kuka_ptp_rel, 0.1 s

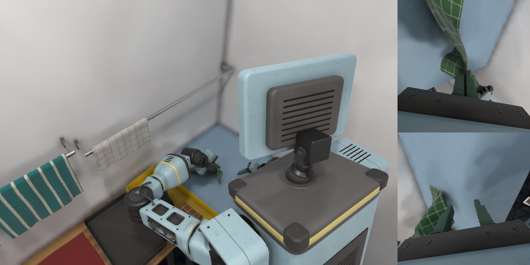R joints 11 22 -21 133 18 -77 -87, 388 -149 58, 54 33 -77, -66 -40 -64, 47. L joints 93 29 -92 97 99 -46 66, 460 -27 135, -6 -67 -74, 15 -74 65, 2. Torso joints 464. Base. Camera -122 456 1099, 60 -39 -70, -52 -85 2

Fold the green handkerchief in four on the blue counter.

L: PTP_REL {A1 0.07, A2 -0.46, A3 0.70, A4 -1.33, A5 1.82, A6 -1.59, A7 -1.58}
L: GRIP(3.0)
